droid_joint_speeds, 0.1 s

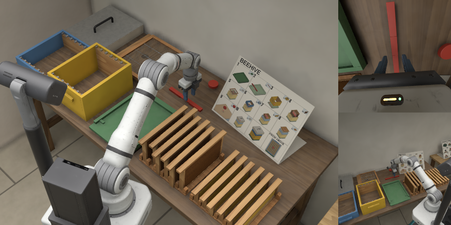R joints 6 49 74 0 56 -73, 715 -67 44, 1 0 -100, 92 -40 1, 41. Torso joints 349. Base. Camera -724 -549 1552, 63 26 -73, 38 -93 0

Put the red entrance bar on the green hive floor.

[-0.01, 0.19, -0.12, -0.05, 0.01, 0.03, 0.62, -0.001, 0.000, 0.000, 0.00]
